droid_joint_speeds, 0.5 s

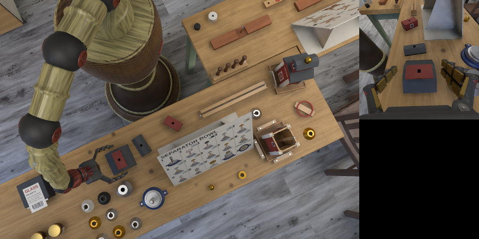R joints 97 77 13 68 34 63 17, 112 -507 67, 55 46 -69, 64 -77 0, 124. Torso joints 514. Base. Camera 385 -429 1511, -3 12 -99, 97 24 0

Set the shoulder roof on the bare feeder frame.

[0.00, 0.15, -0.01, -0.14, -0.01, -0.01, 0.00, 0.37, 0.000, 0.000, 0.000, 0.000]
